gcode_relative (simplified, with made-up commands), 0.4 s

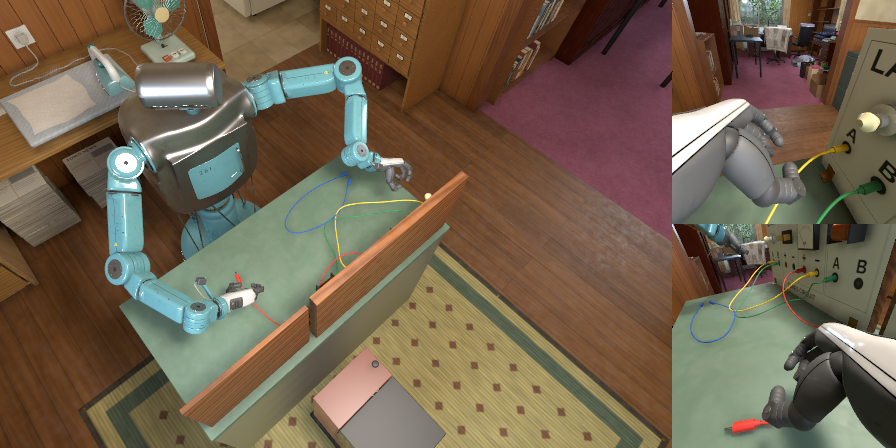R 529 -160 65, -56 46 -69, 67 74 -5, 14, tips 17 26 107, 17 68 108, 6 43 74. L 625 442 160, 70 6 -71, 7 -100 -1, 14, tips 17 -26 107, 17 -68 108, 6 -43 75. Base. Camera 1059 -329 1294, -36 37 -86, 67 74 4

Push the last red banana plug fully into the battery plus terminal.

T1 G91 G1 X-11.2 Y-3.2 Z-16.4 A1.1 B-1.0 C16.5 S14.9
T2 G91 G1 X0.0 Y0.0 Z0.0 A0.0 B0.0 C0.0 S14.8
